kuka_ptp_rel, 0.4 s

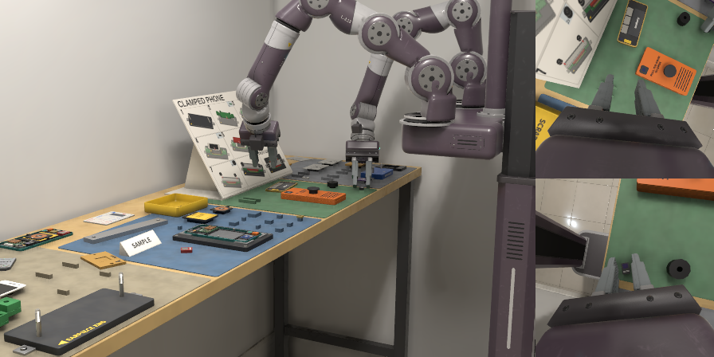R joints -11 7 85 70 -123 -39 -151, 307 -21 20, -19 50 -84, 94 35 0, 26. L joints 24 50 -2 104 49 45 39, 477 243 110, 14 -53 -84, -97 -25 -1, 39. Torso joints 719. Base. Camera -452 1938 455, 47 -86 -20, -88 -48 0

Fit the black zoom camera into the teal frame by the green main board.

R: PTP_REL {A1 -0.04, A2 -0.01, A3 -0.04, A4 0.04, A5 -0.04, A6 0.01, A7 0.10}
R: GRIP(10.0)
